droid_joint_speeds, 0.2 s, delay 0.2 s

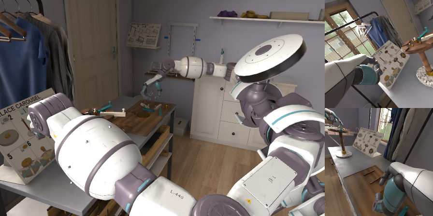R joints 106 99 -66 105 118 -57 -6, 602 -550 956, -5 34 -94, 98 22 3, 15, tips 25 33 133, 26 83 135, 9 54 92. L joints 124 50 -70 85 98 -53 -13, 912 201 1064, 24 -24 -94, -66 67 -33, 0, tips 45 -96 117, 40 -136 150, 7 -49 81. Torso joints 289. Base. Camera 538 864 1469, 0 -93 -37, -100 -1 4

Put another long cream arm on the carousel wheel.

[-0.08, 0.20, -0.17, -0.19, 0.01, 0.25, 0.10, 0.87, 0.000, 0.000, 0.000, 0.000, 0.000, 0.000, 0.000, 0.000, 0.000, 0.00, 0.00, 0.00, 0.00, 0.00, 0.00, 0.00, 1.00, 0.000, 0.000, 0.000, 0.000, 0.000, 0.000, 0.000, 0.000, 0.000, 0.001, 0.000, 0.000, 0.00]
